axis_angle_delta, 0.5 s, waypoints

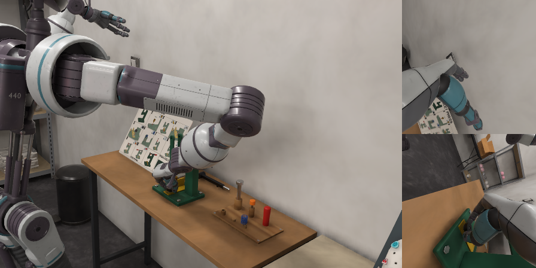R 492 -182 45, 53 6 -85, -3 100 6, 12, tips 21 36 153, 23 82 155, 9 54 91. L 756 337 645, 48 -84 -27, -71 -55 44, 119, tips 21 14 152, 30 -130 154, 6 -130 154. Base. Camera -735 -1159 837, 78 53 -33, 57 -82 5

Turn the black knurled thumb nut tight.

right position: 0.1 -0.1 0.0; rotation: 0.00 -0.01 -1.00 11.4; gripper: 0.0; thumb: 0.3 3.0 -1.1; index: 0.5 -3.4 -1.3; middle: 0.0 0.0 -0.8
left position: 0.0 0.0 0.0; rotation: -0.18 -0.97 -0.16 0.3; thumb: 0.0 0.0 0.0; middle: 0.0 0.0 0.0
base: 0.0 0.0 -0.1
